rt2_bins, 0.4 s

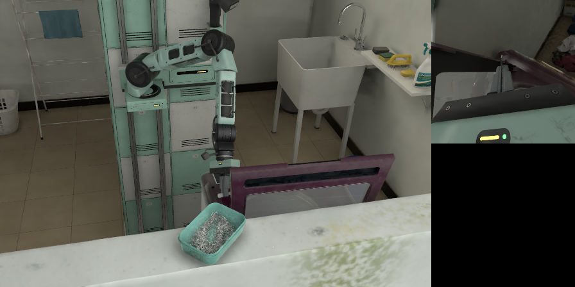R 797 108 1117, 67 -13 -73, -65 -58 -49, 1. Camera 2019 -222 2211, -80 19 -57, 22 98 2

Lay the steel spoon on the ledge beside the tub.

0 155 62 153 144 117 110 255
